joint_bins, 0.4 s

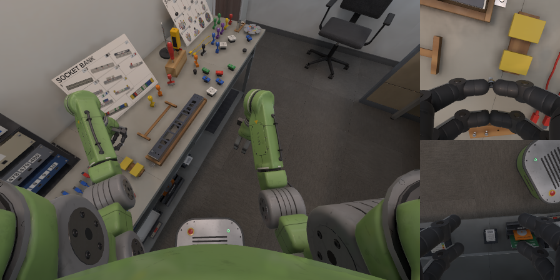R joints -5 -20 66 65 124 142 -18, 467 -160 125, 0 0 -100, -84 54 0, 64, tips 18 -40 147, 18 40 146, -18 40 146, -18 -40 146. L joints 26 -11 68 49 49 -134 6, 471 390 127, 0 1 -100, -96 29 0, 3, tips 18 10 131, 18 -9 131, -18 -7 130, -18 7 130. Torso joints 750. Base. Camera 99 0 799, 49 -1 -87, -2 -100 0

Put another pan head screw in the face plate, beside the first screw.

128 128 128 128 128 128 128 129 128 128 128 128 128 128 128 128 128 128 128 128 103 110 127 153 135 117 47 0 128 128 128 128 128 128 128 128 128 128 128 128 128 128 128 128
